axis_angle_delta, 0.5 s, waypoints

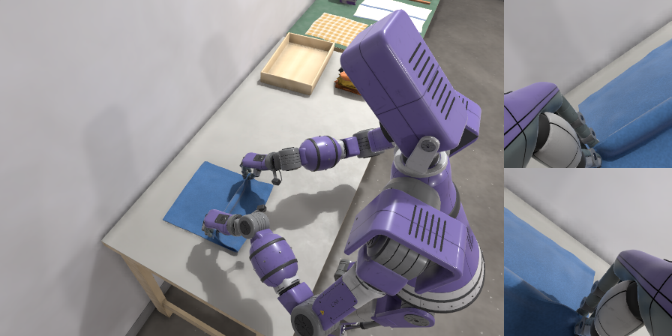R 534 -117 48, 27 -1 -96, 96 0 27, 0, tips 15 36 125, 21 51 126, 3 51 125, -12 47 121. L 535 127 47, 27 0 -96, -96 0 -27, 0, tips 15 -36 125, 21 -52 126, 4 -51 127, -12 -47 122. Base. Camera 167 597 1091, 27 -56 -78, -90 -43 0

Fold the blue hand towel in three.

right position: 0.9 0.0 0.5; rotation: 0.01 -1.00 0.00 8.7; gripper: 0.0; thumb: 0.7 4.5 -2.6; index: -0.3 -2.8 -1.6; middle: 0.3 -1.5 -0.8; ring: 0.0 0.1 0.0
left position: 0.9 0.0 0.5; rotation: -0.02 -1.00 -0.01 8.5; gripper: 0.0; thumb: 0.7 -4.6 -2.7; index: -0.4 2.8 -1.5; middle: 0.1 1.7 -1.0; ring: 0.0 -0.1 0.0
base: 0.0 0.0 0.0
